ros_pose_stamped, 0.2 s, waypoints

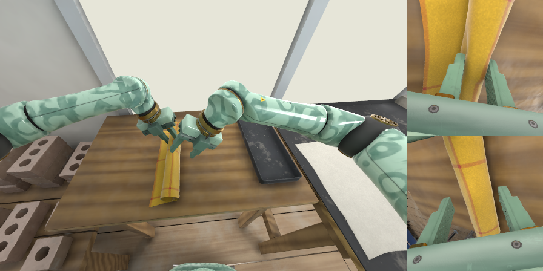R 457 67 83, -4 56 -82, 8 -82 -57, 58. L 540 122 42, 3 -34 -94, 7 -94 34, 27. Base. Camera 205 1 437, 67 1 -74, 1 -100 0
right_pose: {position: {x: 0.4570, y: 0.0671, z: 0.0830}, orientation: {x: -0.954, y: -0.043, z: 0.008, w: 0.296}}
right_gripper: {position: 0.0576}
left_pose: {position: {x: 0.5402, y: 0.1222, z: 0.0423}, orientation: {x: 0.984, y: 0.039, z: 0.009, w: 0.174}}
left_gripper: {position: 0.0265}
base: {forward: 0.0000, left: 0.0000, turn_left: 0.000}

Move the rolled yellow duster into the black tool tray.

right_pose: {position: {x: 0.4564, y: 0.0761, z: 0.0774}, orientation: {x: -0.954, y: -0.042, z: 0.008, w: 0.297}}
left_pose: {position: {x: 0.5395, y: 0.1280, z: 0.0389}, orientation: {x: 0.967, y: 0.038, z: 0.016, w: 0.251}}
left_gripper: {position: 0.0217}
